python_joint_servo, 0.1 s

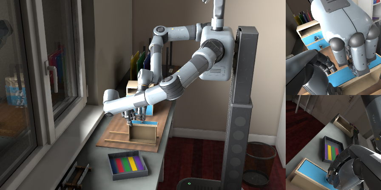R joints 90 13 -104 94 68 -24 27, 404 246 164, 0 0 -100, 5 100 0, 3, tips 16 38 122, 24 58 124, 6 58 123, -14 43 56. L joints 39 61 -59 68 -61 79 96, 467 247 130, -34 -1 -94, 1 100 -1, 35, tips 16 -21 123, 26 -73 124, 6 -72 124, -14 -43 57. Torso joints 720. Base. Camera 99 1905 967, 17 -91 -37, -98 -18 1
right.servo_j([1.579, 0.228, -1.817, 1.641, 1.184, -0.412, 0.472])
right.gripper.move(0.003)
right.move_thumb(0.016, 0.038, 0.122)
right.move_index(0.024, 0.058, 0.124)
right.move_middle(0.006, 0.058, 0.123)
right.move_ring(-0.014, 0.043, 0.056)
left.servo_j([0.682, 1.059, -1.034, 1.194, -1.058, 1.375, 1.679])
left.gripper.move(0.035)
left.move_thumb(0.016, -0.021, 0.123)
left.move_index(0.026, -0.073, 0.124)
left.move_middle(0.006, -0.072, 0.124)
left.move_ring(-0.014, -0.043, 0.057)
torso.move(0.720)
base.move(0.000, 0.000, 0.000)

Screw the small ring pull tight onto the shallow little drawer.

right.servo_j([1.486, 0.245, -1.769, 1.675, 0.916, -0.544, 0.765])
right.gripper.move(0.000)
right.move_thumb(0.023, 0.066, 0.109)
right.move_index(0.023, 0.040, 0.116)
right.move_middle(0.006, 0.046, 0.117)
right.move_ring(-0.013, 0.043, 0.056)
left.servo_j([0.682, 1.059, -1.035, 1.190, -1.062, 1.376, 1.674])
left.gripper.move(0.020)
left.move_thumb(0.019, -0.058, 0.110)
left.move_index(0.024, -0.053, 0.119)
left.move_middle(0.006, -0.053, 0.117)
left.move_ring(-0.013, -0.042, 0.057)
